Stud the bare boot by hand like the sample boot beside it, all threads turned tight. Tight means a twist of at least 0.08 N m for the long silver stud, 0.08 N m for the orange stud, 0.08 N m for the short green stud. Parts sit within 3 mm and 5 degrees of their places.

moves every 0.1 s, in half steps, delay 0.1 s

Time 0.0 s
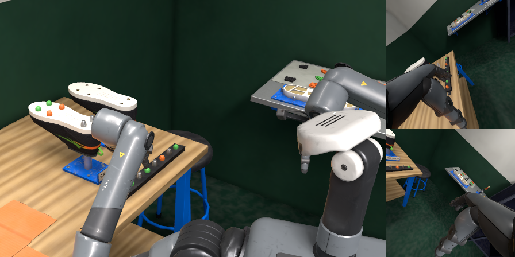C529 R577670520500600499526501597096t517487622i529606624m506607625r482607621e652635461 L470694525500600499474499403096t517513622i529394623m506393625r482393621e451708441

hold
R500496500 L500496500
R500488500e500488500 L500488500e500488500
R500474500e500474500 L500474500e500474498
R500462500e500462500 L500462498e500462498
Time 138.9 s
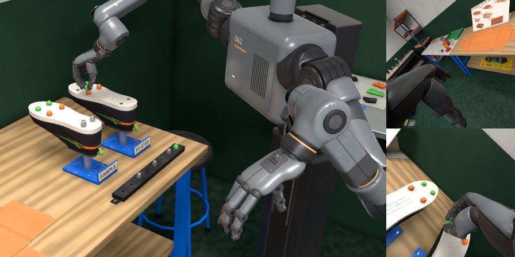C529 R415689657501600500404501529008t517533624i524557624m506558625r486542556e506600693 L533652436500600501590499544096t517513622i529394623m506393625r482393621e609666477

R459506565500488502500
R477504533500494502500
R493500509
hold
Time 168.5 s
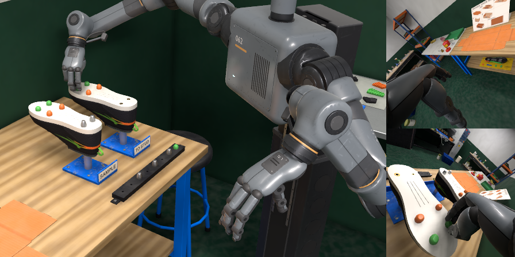C529 R410697666500600500487501401007t505533622i524555623m506559625r486542557e490618689 L533652436501600501590499544096t517513622i529394623m506393625r482393621e609666478

R500482502t501497500i500502500m500501499
R500472502t500496500i500503500m500502499
R500474500t504494501i501509501m500508500r500499504
Rt507495501i501509501r500499505
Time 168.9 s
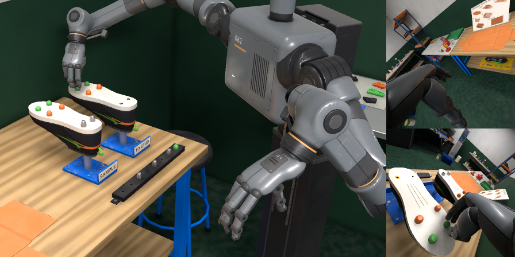C529 R411693667500600501486501401013t507529622i524558623m506561624r486542557e491615689 L533652436501600501590499544096t517513622i529394623m506393625r482393621e609666477

Rt508497501i501508501r500499505
Rt506499501m500502500r500499505
Rt503501501m500500501r500499505
R511494493500486500500t502501500m500499500
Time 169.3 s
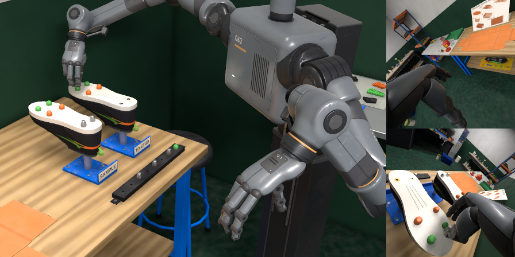C529 R411692666500600500486500401025t515525623i525567624m506568624r487541563e491615689 L532652436501600501590499544096t517513622i529394623m506393625r482393621e609666478

R528484479500464500500t501501500m500499500r500500502
R552484458500434500500r500500501
R576492440500406500500
R587496430500392500500
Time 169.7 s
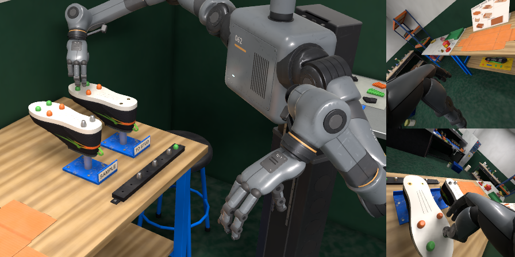C529 R419690660500600501521501402024t516526623i525567624m506567625r487540566e490614689 L533652437501600501590499544096t517513622i529394623m506393625r482393621e609666478

R591496428500386500500
R595498426500382498500
R595498426502382498500
R593498426502384500500
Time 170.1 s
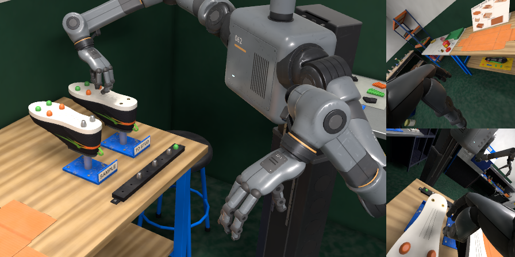C529 R438690645499600500587501451024t516526623i525567624m506567625r487540567e487614687 L533652437501600501590499544096t517513622i529394623m506393625r482393621e609666478

R595496426500382500500
R595496426500384498500
R595498426502382498500
R591502428502384500500e456536464
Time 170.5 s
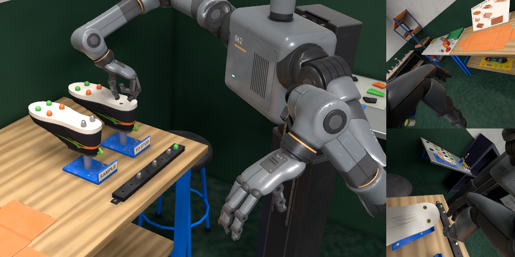C529 R458689629499600500594501535024t516526623i525567624m506567625r487540567e482618683 L533652436501600501590499544096t517513622i529394623m506393625r482393621e609666478

R589506430500384500500e446526449
R574532442500386500500e441508436
R556566456502386500500e440508428
R535598472502392498500e453526433
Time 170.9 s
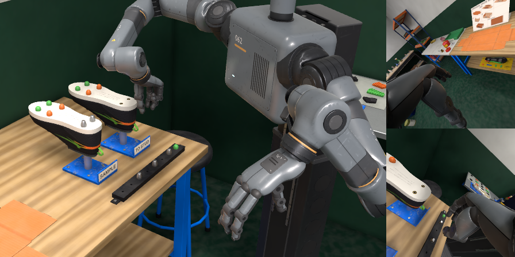C529 R477696615499600500523500597024t516526623i525567624m506567625r487540567e470622669 L533652436501600501590499544096t517513622i529394623m506393625r482393621e609666477

R521622486500404498500e470546445
R512624497500432500500e484556460
R506608501500468500500e493556475
R502570502498490500500
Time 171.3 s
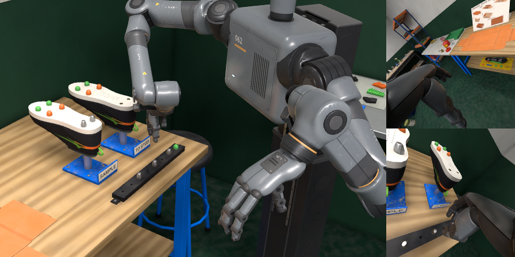C529 R480721613500600500472500596024t516526623i525567624m506567625r487540567e465633660 L533652437501600501590499544096t517513622i529394623m506393625r482393621e609666478

R500530500
hold
hold
hold
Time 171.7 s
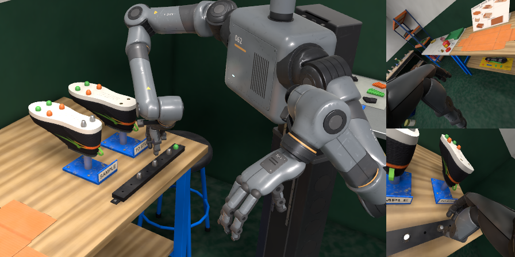C529 R480725613500600500471500596024t516526623i525567624m506567625r487540567e466635659 L533652436501600501590499544096t517513622i529394623m506393625r482393621e609666478

hold
hold
R500498500
hold
hold
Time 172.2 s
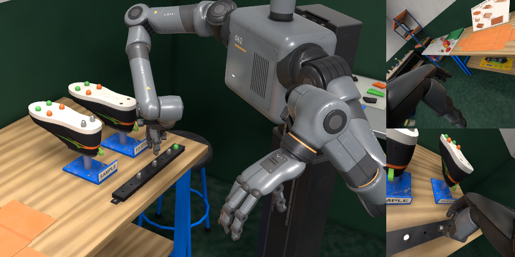C529 R480725613500600500471500596024t516526623i525567624m506567625r487540567e466635659 L533652436501600501590499544096t517513622i529394623m506393625r482393621e609666478

R500504500
R500526500
R500550500
R498558500
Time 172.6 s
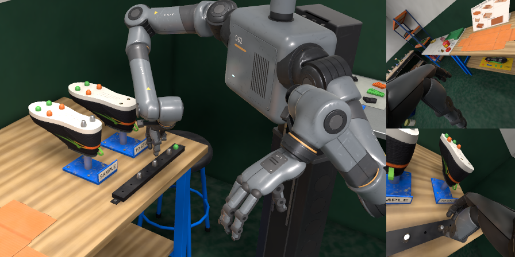C529 R480729613500600500471500596024t516526623i525567624m506567625r487540567e466638658 L533652436501600501590499544096t517513622i529394623m506393625r482393621e609666478

R500550500t500502500i500499500m500497500
R500536500t500505500i500497500m500495500
R500524502m500495500
R500512500t500504500i500497500m500495500
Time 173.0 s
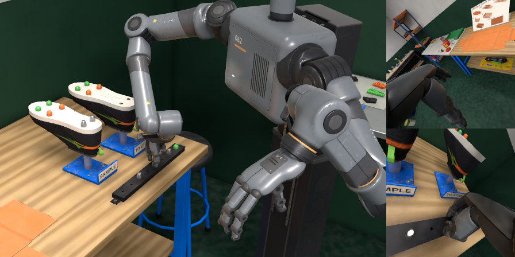C529 R480738613500600500471500596018t516529623i525565624m506563625r487540567e466643656 L533652436501600501590499544096t517513622i529394623m506393625r482393621e609666478

R500510502t500504500i500497500m500495500
Ri500497500m500495500
Rt500499500i500497500m500501500
Ri500496500
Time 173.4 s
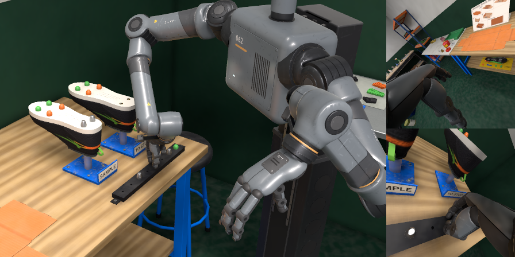C529 R480738612500600499471501596013t517531624i525561624m506559625r487540567e466643656 L533652436500600501590499544096t517513622i529394623m506393625r482393621e609666478

hold
Ri500496500
Ri500496500
Ri500496500
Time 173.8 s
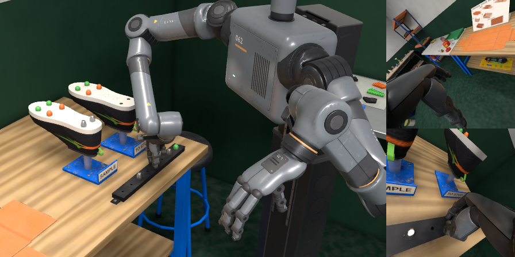C529 R480738613499600499471500596014t516529623i525559625m506561624r487540567e466643656 L533652436500600501590499544096t517513622i529394623m506393625r482393621e609666478

Ri500495500
Ri499494500
R502508498
R502506498t501507498i500498498m500498499r500500499
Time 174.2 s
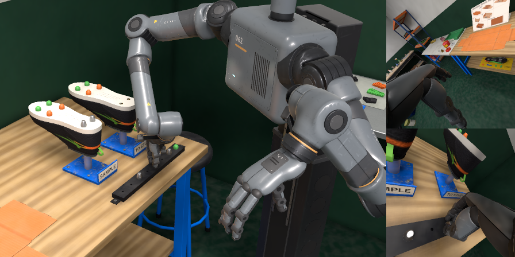C529 R479738613499600500472500596013t516529624i524556626m506561624r487540567e466643656 L533652437500600501590499544096t517513622i529394623m506393625r482393621e609666478

R502506498t501512497i500495497m500496498r500500497
Rt501512497i500494497m500494498
Rt501509498r500500497
Rt501509498r500500497
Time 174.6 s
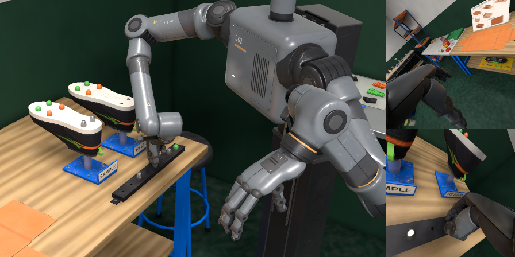C529 R480738613499600500471500596008t517533623i524555624m506560624r487540563e466643656 L533652436501600501590499544096t517513622i529394623m506393625r482393621e609666478

Rt501510497m500494498r500500497
R500502500r500500497
Rt500509498m500495498r500500497
R500496500
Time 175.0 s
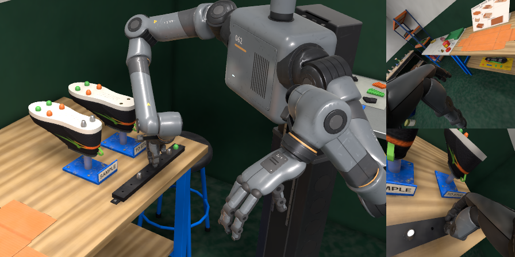C529 R480738613500600500471500596008t517533623i524555624m506559624r487540560e466643656 L533652436501600501590499544096t517513622i529394623m506393625r482393621e609666478

R500484500t500508498r500501498
R500458500t500507498i500497499m500496498
R500432502500498500500t500505499m500497499r500501499
R496404502500488500500i500498500r500501499
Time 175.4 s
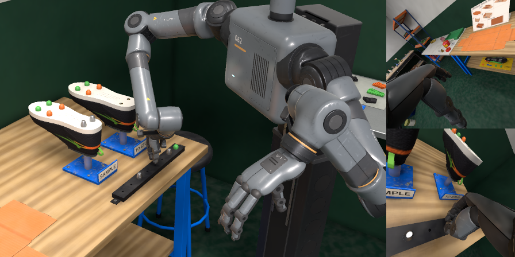C529 R479727613500600499470501595008t516532623i524554624m506560624r487541558e466638658 L533652436501600501590499544096t517513622i529394623m506393625r482393621e609666478

R494382505502478500500t501506498i500498499m500496498
R494370505502482500500t501508498i500497499r500501499
R491372509t501509498m500495498
R480380524
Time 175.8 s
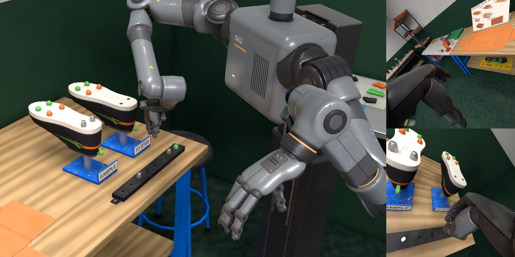C529 R478703614500600500460500592008t517532623i524554624m506559624r486543557e468620666 L533652436501600501590499544096t517513622i529394623m506393625r482393621e609666478

R467396546
R452434578500498500500t500508498
R441470603500492500500
R436492613500474500500
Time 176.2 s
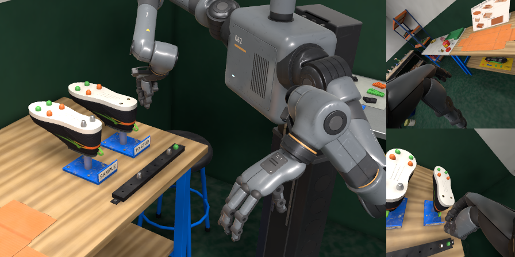C529 R467688632500600499456501590008t517533623i524554624m506560624r486543556e487603684 L533652436501600501590499544096t517513622i529394623m506393625r482393621e609666478

R437498607500458500500
R459498571502462502500
R478498535502472502500
R489502513500476502500e529464489
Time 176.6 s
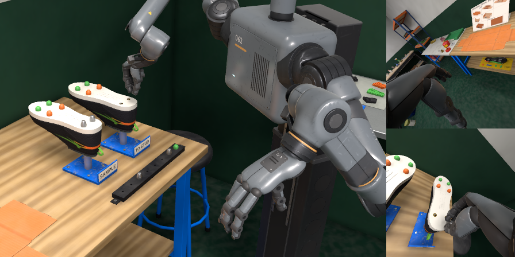C529 R459688645500600500436501577008t516533623i524554624m506560624r486543556e510593692 L533651437500600501590499544096t517513622i529394623m506393625r482393621e609666478

R491504511500478500500t500506498i500498499e518450480
R495504511500478500500t500505498m500496498e514452476
R493500511500478502500r500500501e518460480
R493500513500478500500e520470484
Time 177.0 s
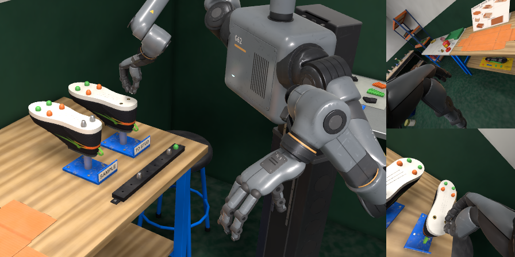C529 R457689648500600500423500563008t516532623i524554624m506560624r486543557e514583688 L533652437501600501590499544096t517513622i529394623m506393625r482393621e609666478

R493502513500478500500i500499500
R493502513500478500500
R491502513500460500500
R491502513500438500500e546466483
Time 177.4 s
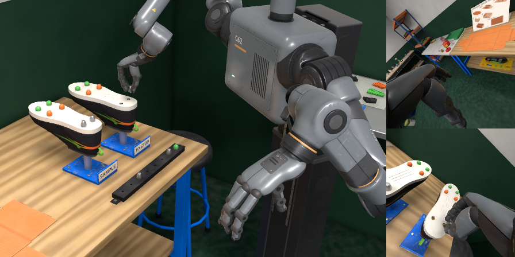C529 R455689650501600500409500541008t516532623i524555625m506560624r486543557e519578685 L532652436501600501590499544096t517513622i529394623m506393625r482393621e609666478

R497502512500446500500t501506498i500498499e539476486
R501500506498474502500t501507498m500495498e519488494
hold
R498500498t500505499m500496499
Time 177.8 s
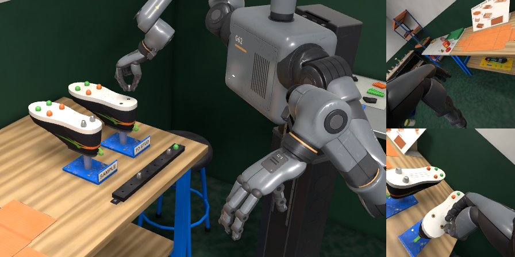C529 R455689651500600500403500524008t517532623i524554624m506559624r486543557e524575683 L533652436500600501590499544096t517513622i529394623m506393625r482393621e609666478

hold
R498508496
R499520494t500506499m500496498
R499526494
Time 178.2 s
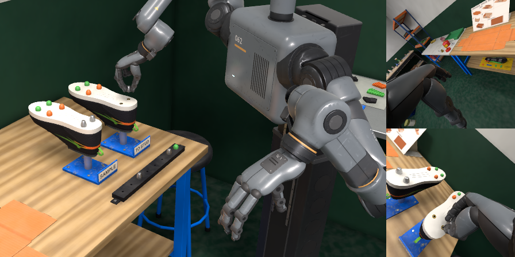C529 R455691650500600500403500524008t517532623i524554624m506559624r486543557e522577685 L533652436500600501590499544096t517513622i529394623m506393625r482393621e609666478

R498526498
R498520500
R498512502
R498508504
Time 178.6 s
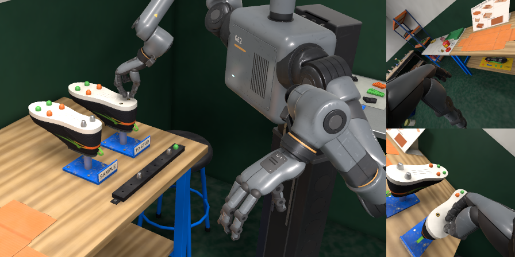C529 R455696650500600500403500524008t517532623i524554624m506559624r486543557e518580686 L532652436501600501590499544096t517513622i529394623m506393625r482393621e609666478

R498508502
R498508502
R500508502t500507498m500496498
R500510502t500508498
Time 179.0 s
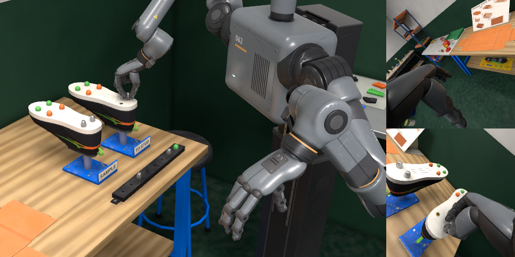C529 R455696651500600500403500524008t517532623i524554624m506559623r486543557e517580687 L533652436500600501590499544096t517513622i529394623m506393625r482393621e609666478

Rt500509497m500495498
Ri500498500r500500499
hold
hold
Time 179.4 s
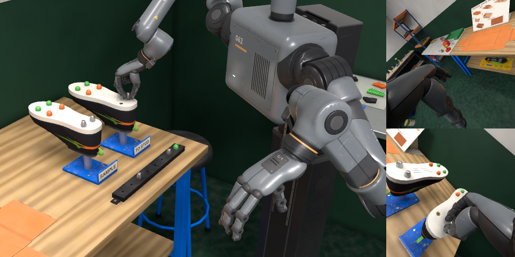C529 R455697651500600500403500524008t517532623i524554625m506559623r486543557e517581687 L533652436500600501590499544096t517513622i529394623m506393625r482393621e609666478

R498502500i500498499
R498494500
R498486500
R500478500t500506499m500496499
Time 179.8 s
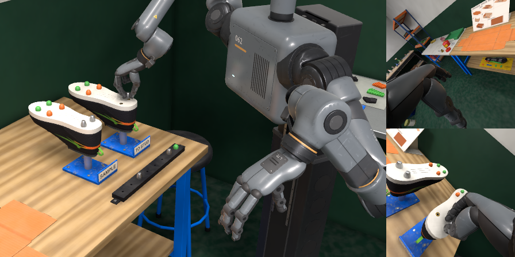C529 R454695651500600500403500524008t517532623i524554624m506559624r486543556e518580686 L532652437501600501590499544096t517513622i529394623m506393625r482393621e609666478

R504470502i500498500
R504466504r500500501
R504474502
hold
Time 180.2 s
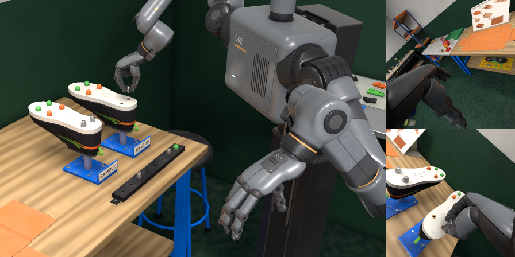C529 R455689651500600500403500524008t517532623i524554625m506560624r486543557e524575683 L533652436500600501590499544096t517513622i529394623m506393625r482393621e609666478

hold
hold
R500514498
R503524494
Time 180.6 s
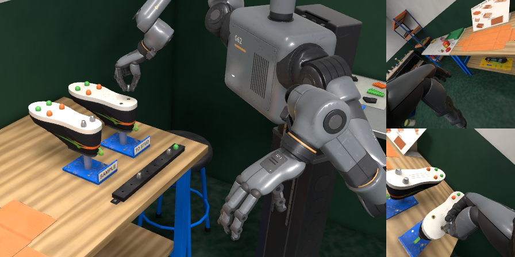C529 R455690651500600500403500524008t517532623i524554625m506560624r486543557e523575684 L532652436501600501590499544096t517513622i529394623m506393625r482393621e609666478

R502528496
R500524500
R498518502
R498510502
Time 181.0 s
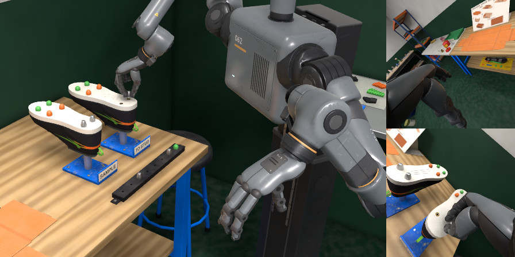C529 R455695650500600500403500524008t517532623i524554625m506560624r486543557e519579686 L532652437501600501590499544096t517513622i529394623m506393625r482393621e609666478

R498508504
R498508504
R498508502
R498506502
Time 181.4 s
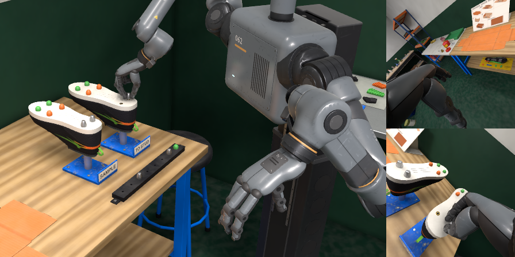C529 R455697651500600500403500524008t517532623i524554625m506559624r486543557e517580686 L533652436500600501590499544096t517513622i529394623m506393625r482393621e609666478

R500504502t500508498
Ri500498499m500495498
Rt500509498r500500499
R498504502t500509497
R498504502500506500500t500511497i500497499m500494498
R496504502500542498500t500513496i500496498m500493497
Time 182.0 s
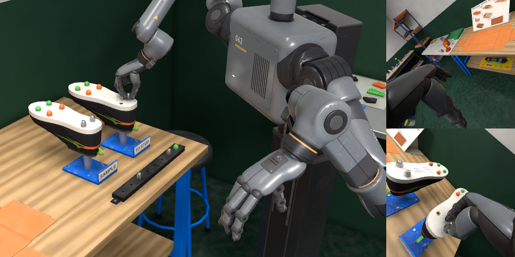C529 R455697651500600500403500526008t517532623i524554625m506559624r486543557e517581687 L533652436500600501590499544096t517513622i529394623m506393625r482393621e609666478

R494504503500582498500
R494504505500606500500t501513496
R495504507500616500500i500498499
R497504508500620498500
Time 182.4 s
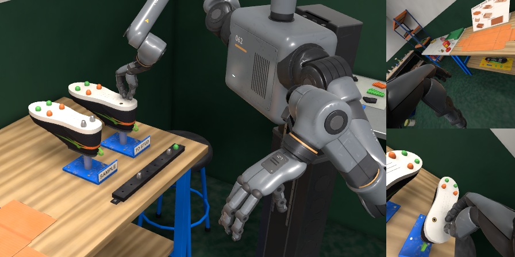C529 R454697652500600499443500583007t516532623i524552624m506559624r486543556e504593690 L533652436500600501590499544096t517513622i529394623m506393625r482393621e609666478

R499504508500622498500
R501504508500622500500
R503504508500622500500
R505504508500622498500
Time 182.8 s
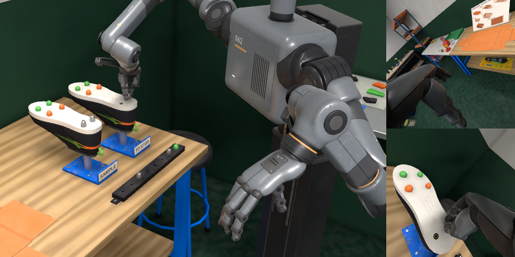C529 R454697653499600500529501596007t516533623i524553624m506559624r486543556e492605688 L533652436500600501590499544096t517513622i529394623m506393625r482393621e609666478

R507504505500622498500
R506504503500622498500
R508504503498620498500
R508504501498622500500
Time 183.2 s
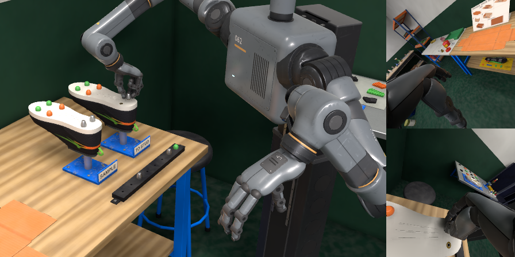C529 R455697653500600500593500537007t517533623i524553624m506559624r486543556e491609688 L532652436501600501590499544096t517513622i529394623m506393625r482393621e609666478

R508504499500620500500
R508504497500622498500
R508504495498620498500
R505504493498622500500
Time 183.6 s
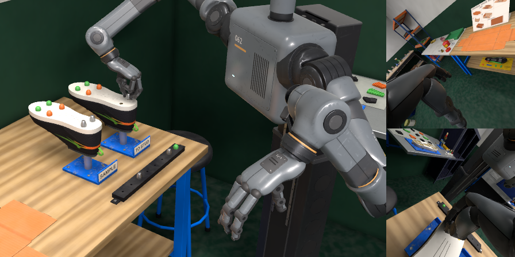C529 R456697653500600501587500451007t517532623i524553624m506559624r486543556e498602690 L532652437501600501590499544096t517513622i529394623m506393625r482393621e609666478

R503504494498620500500e553444502
R501502494498622500500
R499502492498620500500t500510497i500499500m500494498
R499502494498614500500t500503499m500498499
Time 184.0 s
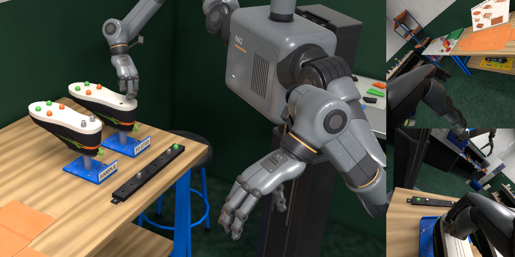C529 R457697652500600500517500401007t517532623i524553624m506559624r486543556e509589690 L533652437500600501590499544096t517513622i529394623m506393625r482393621e609666477

R498498496500594500500t500499500i500501500m500501500
R496496500500520500500t500499500m500501500
R496496502500442502500t500498500i500502500m500502500
R494496505500398500500t500498500i500503500m500502500
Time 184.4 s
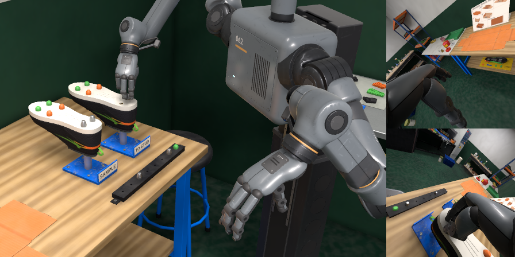C529 R457696651500600500500500400010t517530623i524554624m506561624r486543556e512586689 L533652436500600501590499544096t517513622i529394623m506393625r482393621e609666477

R495496507500384500500t500496500i501507500m500504500r500499502
R499496506500380500500t500496500i501510500r500499505
R500496504502380500500t500498500i501509500m500503500r500499505
R498496502502378500500t500501500i500505501r500499506
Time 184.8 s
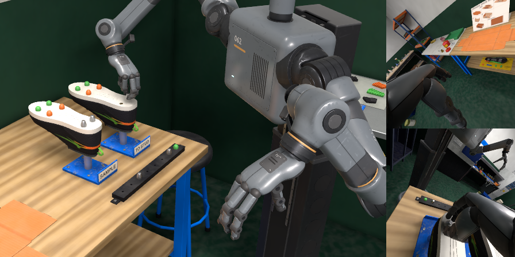C529 R456696652499600499576500435021t517526623i525564624m506565624r487541561e500598690 L532652437501600501590499544096t517513622i529394623m506393625r482393621e609666477

R496498502502378500500t500501500i500502501m500501501r500499505
R494500501502378500500r500499504
R494500501502378500500e464530488
R496498500502378502500r500500501
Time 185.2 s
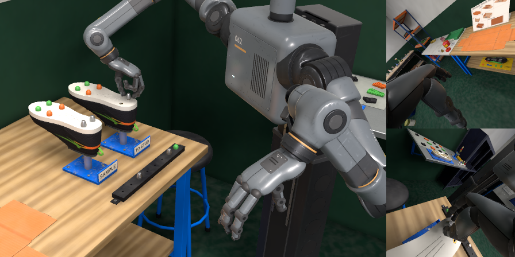C529 R455696653500600499598500519022t517527623i525566625m506566625r487540566e492607689 L532652437501600501590499544096t517513622i529394623m506393625r482393621e609666478

R496496498502378502500r500500501
R498498498502380502500
R498498498502380502500
R498498496502380502500
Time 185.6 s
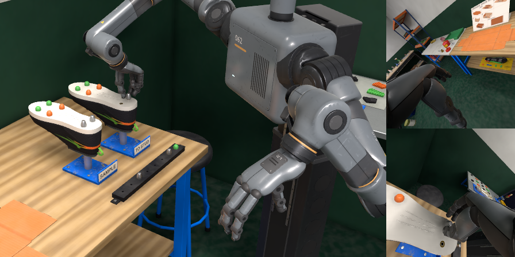C529 R455695653500600499546501589022t517527623i525566625m506566625r487540567e492606688 L533652436501600501590499544096t517513622i529394623m506393625r482393621e609666478

R498498496502380500500
R500500496502380500500
R502502496502382502500
R502504496500382502500e575432502
